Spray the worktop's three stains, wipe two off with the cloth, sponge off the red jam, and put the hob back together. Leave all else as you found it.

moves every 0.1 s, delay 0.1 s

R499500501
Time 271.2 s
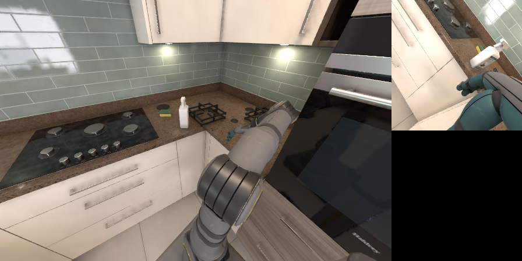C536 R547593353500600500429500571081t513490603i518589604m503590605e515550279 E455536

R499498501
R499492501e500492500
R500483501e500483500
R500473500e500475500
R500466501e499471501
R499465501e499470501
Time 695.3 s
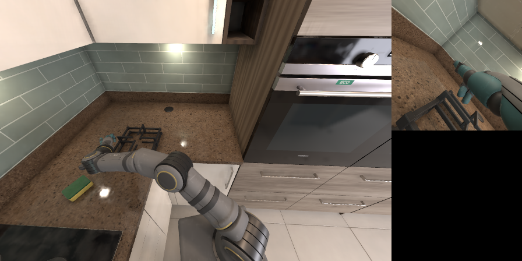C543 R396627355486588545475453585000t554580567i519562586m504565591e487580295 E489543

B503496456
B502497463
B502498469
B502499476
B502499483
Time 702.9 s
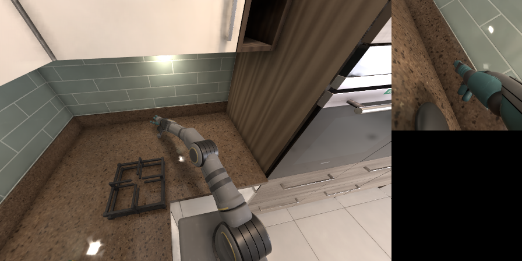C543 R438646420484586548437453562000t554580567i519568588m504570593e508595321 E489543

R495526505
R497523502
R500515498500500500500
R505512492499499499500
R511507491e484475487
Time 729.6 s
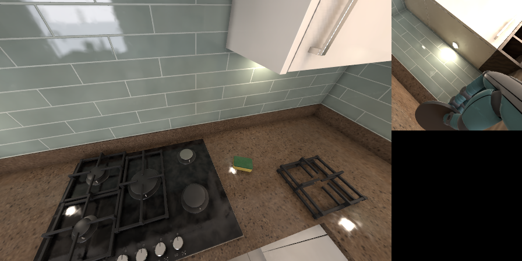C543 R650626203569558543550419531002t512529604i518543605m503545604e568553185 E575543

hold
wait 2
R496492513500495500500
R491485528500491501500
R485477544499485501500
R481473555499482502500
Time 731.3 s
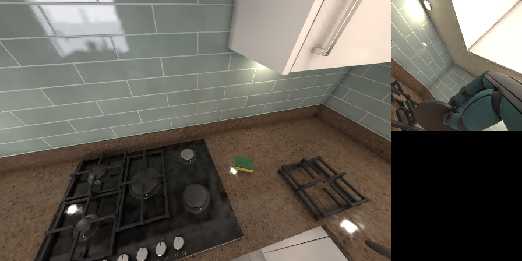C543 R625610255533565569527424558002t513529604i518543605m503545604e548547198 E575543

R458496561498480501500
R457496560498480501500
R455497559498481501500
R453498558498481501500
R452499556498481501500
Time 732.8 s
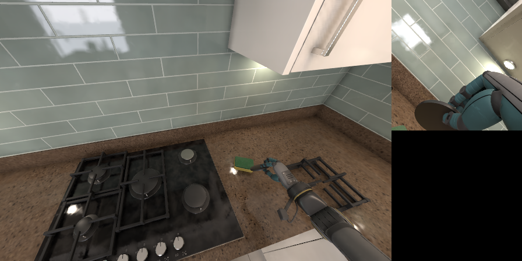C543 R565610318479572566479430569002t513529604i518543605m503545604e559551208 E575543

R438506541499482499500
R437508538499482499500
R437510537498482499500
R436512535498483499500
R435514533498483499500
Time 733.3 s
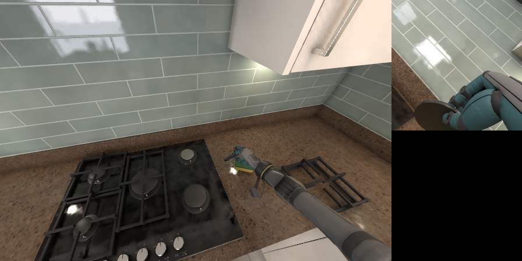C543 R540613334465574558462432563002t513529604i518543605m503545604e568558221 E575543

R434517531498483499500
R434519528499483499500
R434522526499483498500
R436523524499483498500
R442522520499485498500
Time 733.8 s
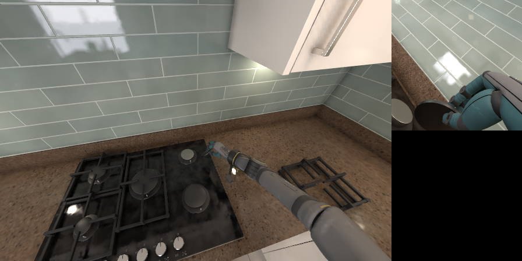C544 R512621346454576546446435553002t513529604i518543605m503545604e565572242 E575543

R451520516499488499500
R468514509499492499500
R482507504t504521492i498481490
R494502501
hold
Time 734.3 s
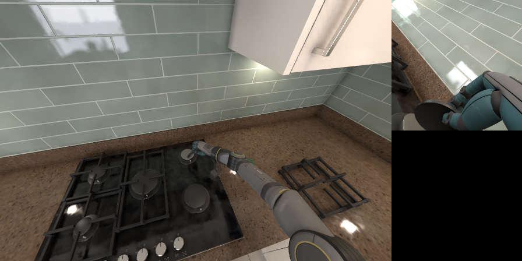C544 R499627350450577540440436548002t513529604i518543605m503545604e559579250 E575543

hold
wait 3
R501498499
R502497499
hold
hold
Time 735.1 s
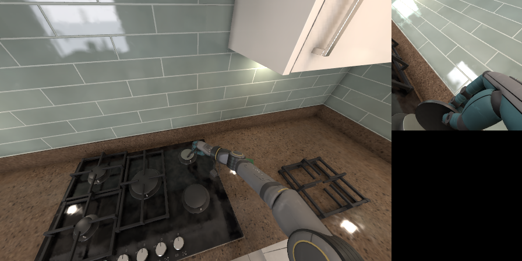C544 R499627350450577540439436547002t513529604i517543605m503544604e558579250 E575543

hold
hold
R501506499t504518493i499484492m501497499
R501513499t503515495i499486493
R501519499t503513496i499487494m500498499
R501521499t503511497i499488495m500498499
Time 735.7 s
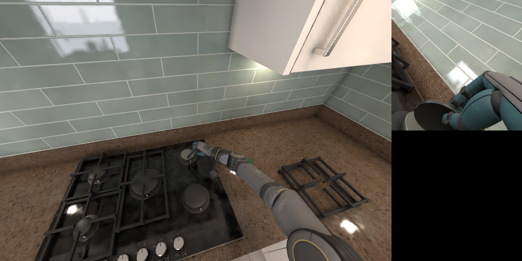C544 R499629350450577540439436547003t513528604i518542605m504545605e559580250 E575543

R501522499t503511497i498489495
R501522499t503511497i496491496
R501524499m500499500
R501524499i497494497
R501524499500500500500i499494497
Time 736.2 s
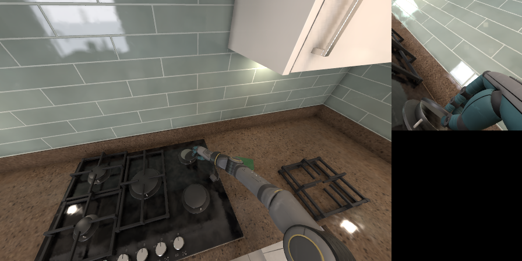C543 R499637350450577540440436547005t513525605i517541605m504544605e560584253 E575543

R501524500t502513496
R500519500m500498499
hold
Rt500517496i500492497m500495498
Rt499514497i500493498m500496499
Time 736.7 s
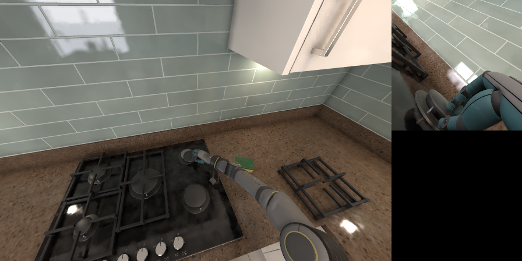C543 R499643350449576541440435547014t514521606i518545606m503549606e560589255 E575543

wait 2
Rm500495498
Rt500510497i500497498m500498498
Rt499505498i500506500m500503499
Rt499501499i500512500m500507499
Rt499499499i500509499m500506500
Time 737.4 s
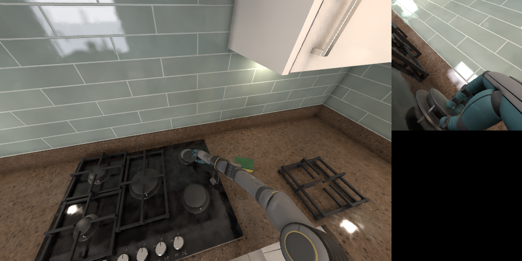C543 R499643350449576540440435547015t513523605i518550606m503552605e561589255 E575543

Ri500507499m500505500
Ri500504498
Ri500501499
Ri500499500
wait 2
Rm501499500
R501499498
R502498492
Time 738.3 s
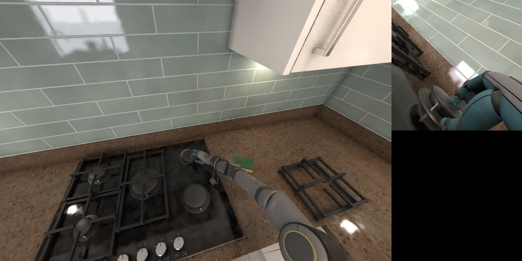C544 R499644350450577540440436547023t512522604i518557605m504558605e560589254 E575543

R503496487m500498500e511494493
R502491489
R500487494
R495488503
R491492508
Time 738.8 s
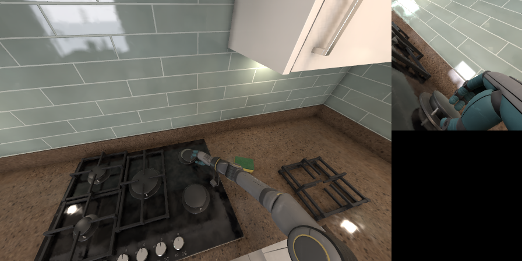C543 R499642347450577540440436547022t512522604i518557605m504556605e563587252 E575543

R489496512
R489498513
R491499510
R496498505
R505491497
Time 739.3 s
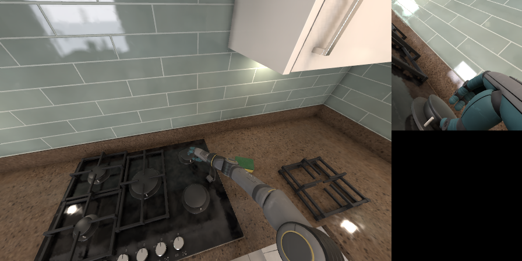C544 R496641351450577540440436547023t512522604i518557605m504556605e559588255 E575543

R512482490
R515473487
R515469488
R510475492
hold
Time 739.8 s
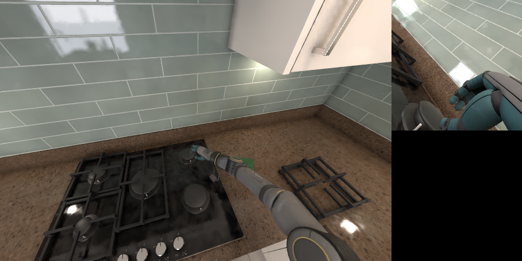C543 R499633349450577540440436547023t512522604i518557605m504556605e560583251 E575543

hold
hold
hold
E498500
E482500
E452500
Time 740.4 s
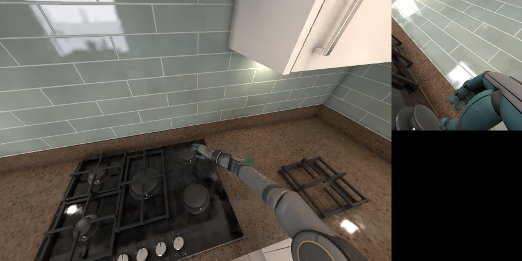C544 R500631348450577540440436547023t512522604i518557605m504556605e560580250 E575543

E420500
E399500
E399500
E421500
hold
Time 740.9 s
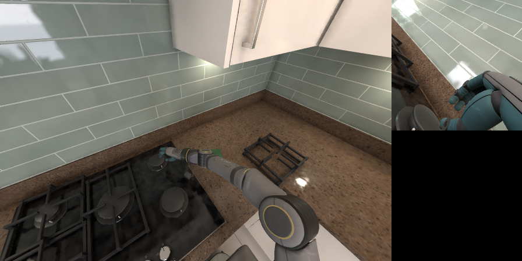C543 R456631339439577519427436522023t512522604i518557605m504556605e548580270 E554543

hold
hold
hold
hold
hold
hold
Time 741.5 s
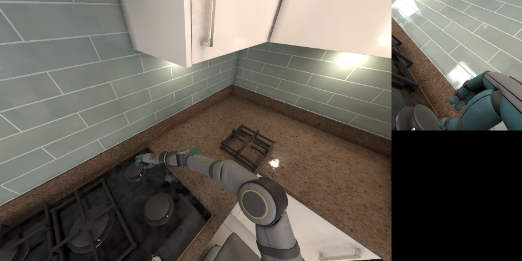C543 R439631331436577509424436510023t512522604i518557605m504556605e541580277 E545543

Rt503501500i500503501m500501500
Rt521511499i501516501m499510503
Rt538527489i503541493m499533503
Rt540542475i504550484m500557491
Rt521549464i504544477m500554482
Rt498542467i502522485m501534482
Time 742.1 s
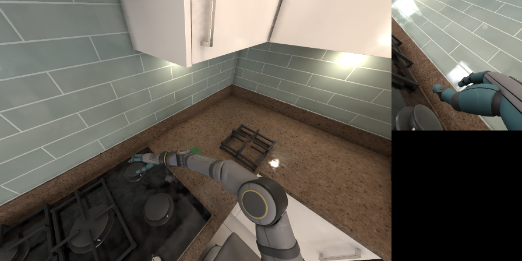C543 R439631330437577509424436510037t556552590i521603597m503601605e541580277 E545543

Ri501509492
Rt492512490m500507493
Rt496503498i499490506m500498501
Rt501498502i498469510m500477510
Rt502496504i498459505m500456509
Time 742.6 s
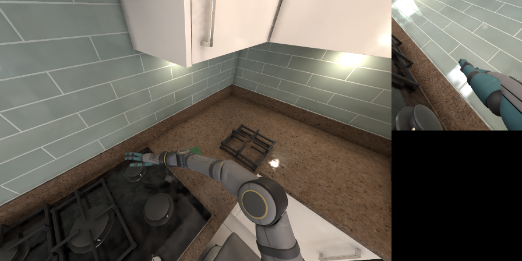C543 R439631331436577509424436510018t549586562i522611590m504622591e541580277 E545543

Rt505495504i498466497m500454499
Rt504497501i499480493
Rt503498500
Rt501499501
hold
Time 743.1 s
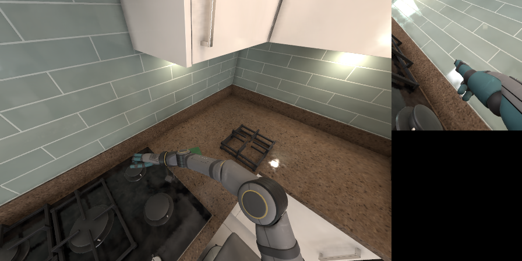C543 R439631331436577509424436510000t554581567i519568588m504571594e541580277 E545543

R508497501500501500500i500495496m500494496
R522492505500503499500t499500500i500494496m500493495
R540487509500505499500i500494496m500493496
R556484513500508498500t500499500i500498501m500498500
R566483516499509497500
R572485517499510497500t501500500e534474481
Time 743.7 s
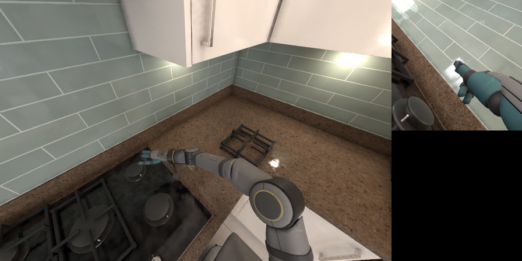C543 R450627334438578512424437514000t553580567i519562585m504564590e546575275 E545543

R574487518499510497500
R575490518499511497500
R576492518499511497500
R576494518498511496500
R576495518498511497500
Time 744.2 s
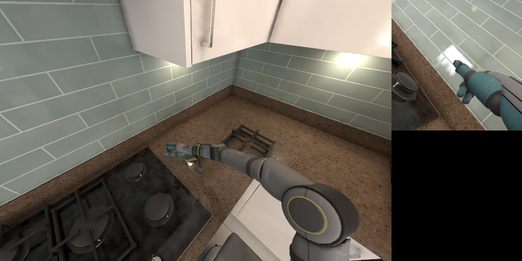C543 R478623341443580520424440526000t554581567i519562586m504565590e558566267 E545543

R576497518498511497500
R575498518499511497500
R576498518499511497500
R576499518498511497500
R576499518498511497500
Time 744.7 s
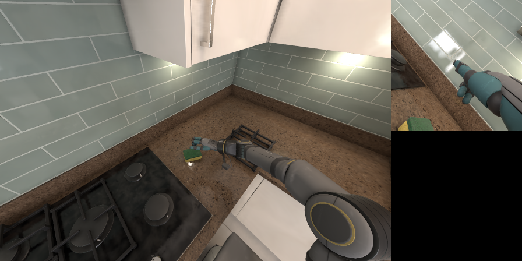C543 R507622349450583526426444538000t554581567i519562586m504565590e564563261 E545543

R575500518498511497500
R575502518498511497500
R576504518498511497500
R576506518498511497500e520512504
R575508518498511497500
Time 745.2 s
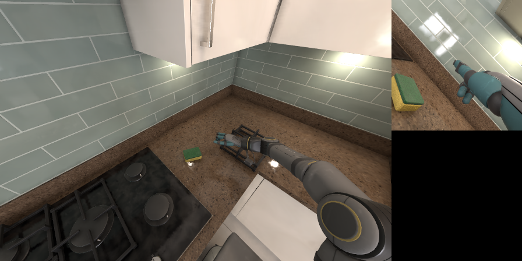C543 R538624357458586531431448551000t554581567i519562586m504565590e571565261 E545543

R574510518498511497500
R570513517498510497500
R562514515498509498500
R548512511499507498500
R531508507
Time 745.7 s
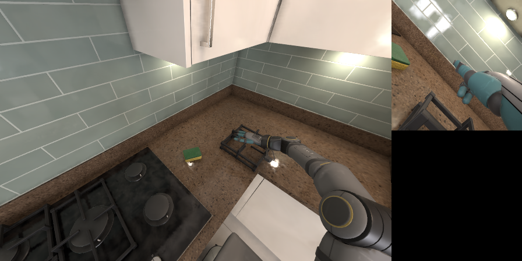C543 R562628363464588533436452560000t554581567i519562586m504565590e577570263 E545543

hold
hold
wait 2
R500499499
R500504499
R501514499
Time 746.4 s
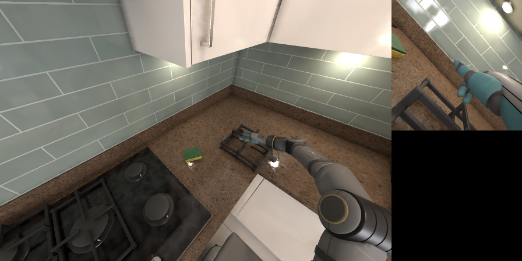C543 R567629364466588534437452562000t554581567i519562586m504565590e579573265 E545543

R502524498
R503530498
R502530498
R502527499
R501521499
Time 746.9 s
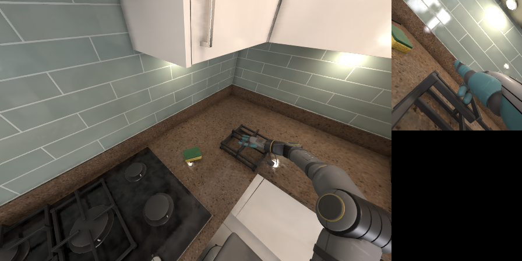C543 R568637364466588534437452562000t554581567i519562586m504565590e581576266 E545543

R501513499
hold
hold
hold
hold
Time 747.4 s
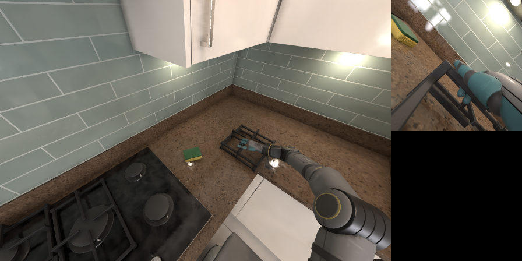C543 R568643364466588534437452562000t554581567i519562586m504565590e582579268 E545543

hold
hold
R500500499
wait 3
Ri499491493m500489492
Ri499485483m500482482
Ri500487486m501485485
Ri501498498m499498498
Ri500498498m499498497
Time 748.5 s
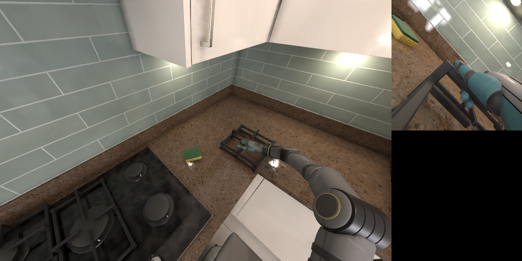C543 R568643364466588534437452562000t554581567i519549573m505549576e582579268 E545543

Ri500498496m499498496
Ri500497495
Ri500497494m500497494
Ri500497495m500497494
Ri500498495m500498495
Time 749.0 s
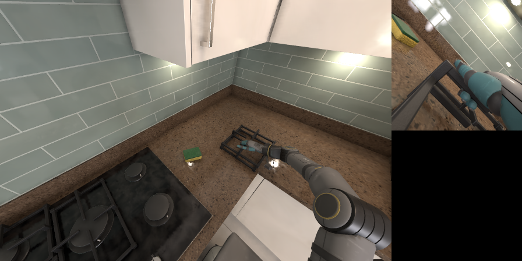C543 R568643364466588534437452562000t554581566i519546570m504546571e582579268 E545543

R501497499502500498500i500498496m500498496
R503493500507500493500m500499496
R504486501511500490500
R504479502512500489500m500499498
R503470501510500490500e498482487
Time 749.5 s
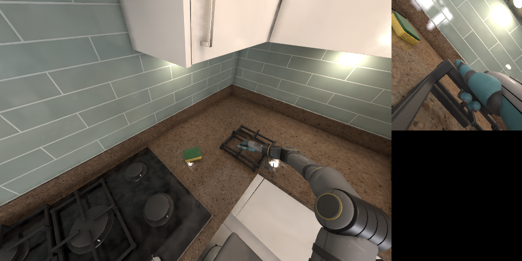C544 R568643364470588537435453560000t554582565i519543567m504543565e581577266 E545543

R502464500507500493500i500500498
R501457498505500495500i500500499m500501497
R500457498m500501497
R501462498
R501474498
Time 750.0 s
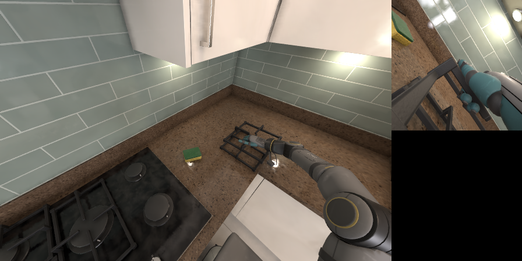C544 R569631365477587544432453556000t551585563i518542567m504540566e580571262 E545543

hold
Rm500501497
hold
R501495498
hold
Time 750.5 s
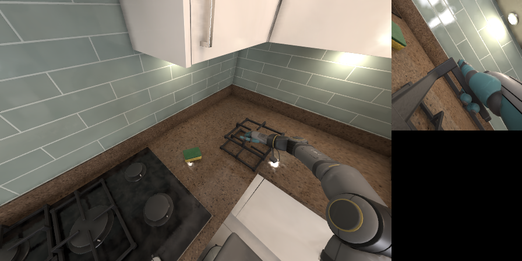C544 R569626365477586545432453556000t551585563i518542567m504540566e579569261 E545543

hold
hold
R501495498
R501495498502500498500
hold
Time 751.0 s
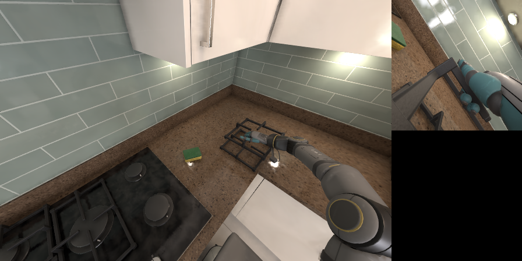C544 R569626365477586545432453556000t551585563i518542567m504540566e579569261 E545543

hold
hold
R501496498501500498500 E501500
E516500
E544500
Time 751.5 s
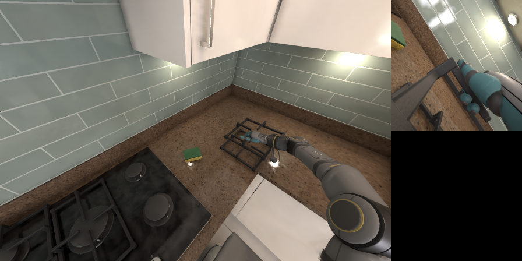C544 R569625365477586545431453555000t551585563i518542567m504540566e579569261 E545543

E578500
E607500
E622500
E619500
E597500
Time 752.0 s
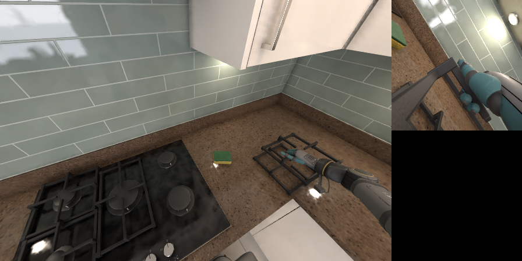C544 R616625330496586550457453577000t551585563i518542567m504540566e586569230 E567543

E562500
hold
hold
hold
hold
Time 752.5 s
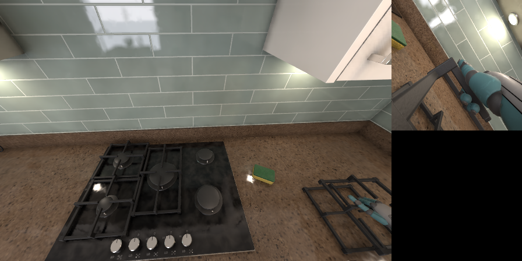C544 R644626285513586549485453587000t551585563i518542567m504540566e582569201 E586543

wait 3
Re503502493
Re507505486
R499496498e510507479
Re514511472
Re516514468
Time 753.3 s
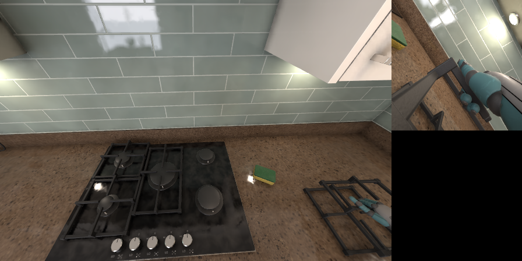C544 R643626285513587548486454587000t551585563i518542567m504540566e582569200 E587543

R499493498e514512473
R487495504e509507475
R473495511m500501497
R456494520501499497500
R442496528
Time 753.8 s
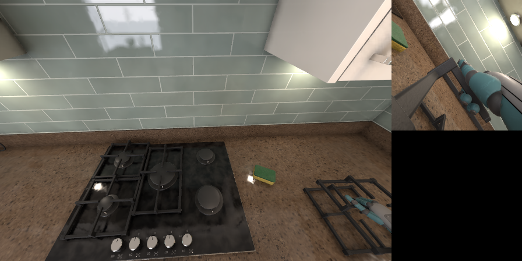C543 R638626288514586548486453587000t550585563i518542567m504539566e585572190 E587543

R434498531
R432500532e490489500
R430500532e494493501
R430499532500498498500e499498502
R430499532
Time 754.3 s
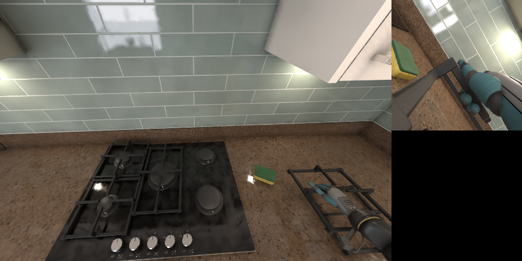C544 R616627299514586549485453587000t550585563i518542567m504539566e582568190 E587543

R430499532
R430499532
R430498532500498499500
R430498532e517527521
R430498532e515528529
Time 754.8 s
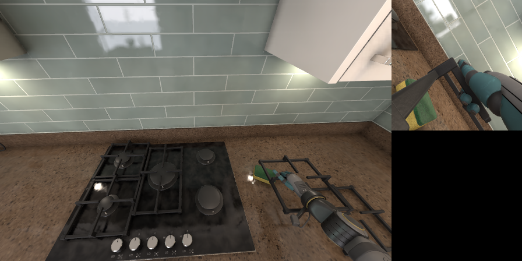C544 R589628312513586549484453587000t550585563i518542567m504539566e586573192 E587543

R430498532500499498500e510526537
R430498532500499498500e504523543
R431498532e497518548
R430498533501498498500e490515552
R430499533e481508554
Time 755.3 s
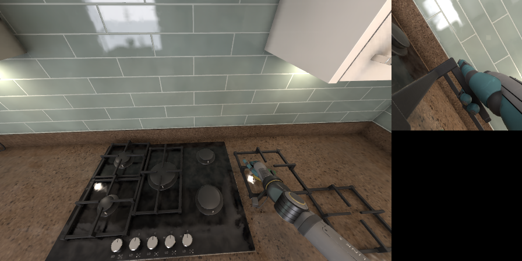C544 R563629325512587548483454587000t550585563i518542567m504539566e590583205 E587543

R430499533e474504554
R430499533e469504554
R431499533500499498500e464505553
R431498533e460507552
R431499533500498498500e456509549
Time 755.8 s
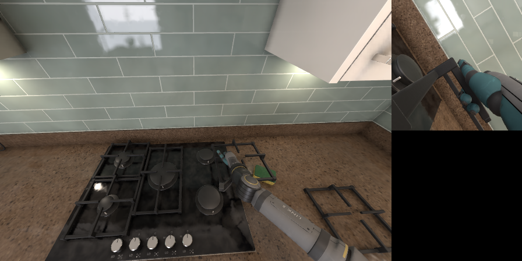C544 R537630339511587549482454587000t550585563i518542567m504539566e582586226 E587543

R431499533501498498500e451511547
R431499532e447512543
R437499529e447513537
R445497525501499498500e451513530
R462497517e463509520
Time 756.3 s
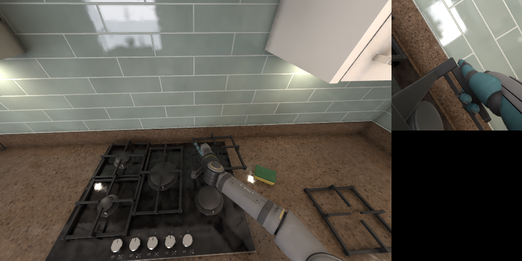C544 R511632351511587548480454587000t550585563i518542567m504539566e564591243 E587543

R478495509e477504511
R492495503e489500504
Re495498501
hold
hold
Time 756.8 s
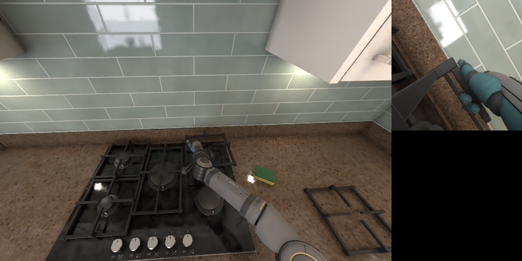C544 R503632355510587549480454586000t550585563i518542567m504539566e555594248 E587543

hold
hold
hold
R502495498
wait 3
R501496498
hold
hold
R499506504500501498500
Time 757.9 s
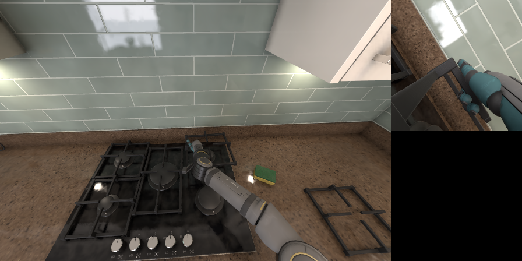C544 R504632355510586549480453586000t550585563i518542567m504539566e555594248 E587543

R497516509500503498500
R497527509
R498531506
R500530501
R500526499
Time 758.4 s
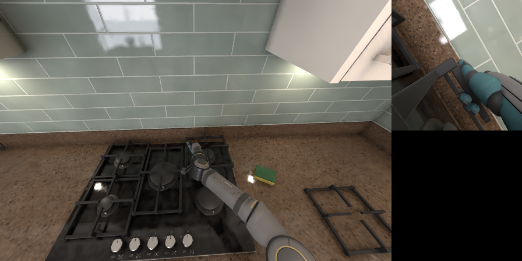C544 R503640358512587549482454587000t550585563i518542567m504539566e552598250 E587543

R500522498500500501500
R499517498499500504500
R498512497499500511500
R496507497498500516500
R497502497499500514500
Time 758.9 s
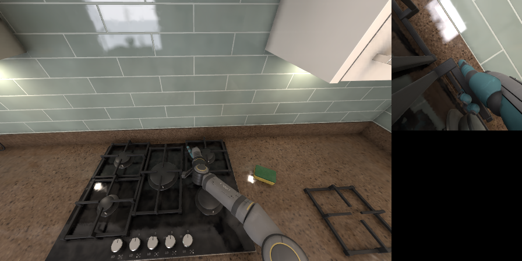C544 R502649358504588548486453587000t551584564i518542567m504539565e553604251 E587543

R498500497
hold
hold
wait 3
R500497496
hold
